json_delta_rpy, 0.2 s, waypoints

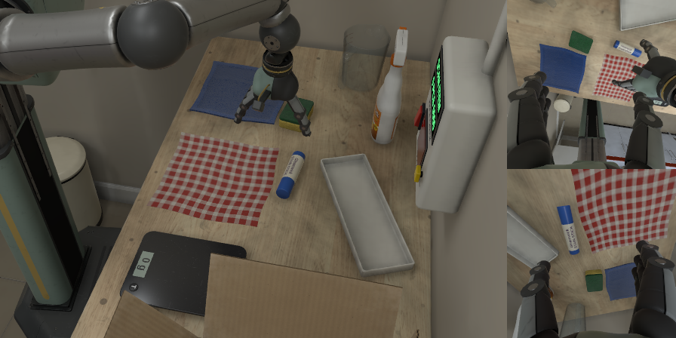R 567 -80 154, -3 9 -100, -95 30 5, 126, tips 0 -75 145, 23 74 147, 0 74 147, -23 74 147. L 558 53 336, 0 0 -100, 0 -100 0, 126, tips 0 76 145, 23 -74 147, 0 -74 147, -23 -74 147. Base. Camera 585 -1013 966, -5 69 -72, 100 7 0

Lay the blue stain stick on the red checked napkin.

{"right": {"position": {"x": 8.4, "y": -12.4, "z": 7.1}, "rotation": {"roll": -3.4, "pitch": -1.7, "yaw": 0.6}, "thumb": {"thumb_x": 0.0, "thumb_y": 0.1, "thumb_z": 0.0}, "index": {"index_x": 0.0, "index_y": -0.1, "index_z": 0.0}, "middle": {"middle_x": 0.0, "middle_y": -0.1, "middle_z": 0.0}, "ring": {"ring_x": 0.0, "ring_y": -0.1, "ring_z": 0.0}}, "left": {"position": {"x": -0.1, "y": -0.3, "z": 0.0}, "rotation": {"roll": 0.0, "pitch": -0.1, "yaw": 0.0}}, "base": {"forward": 0.1, "left": 0.0, "turn_left": 0.0}}
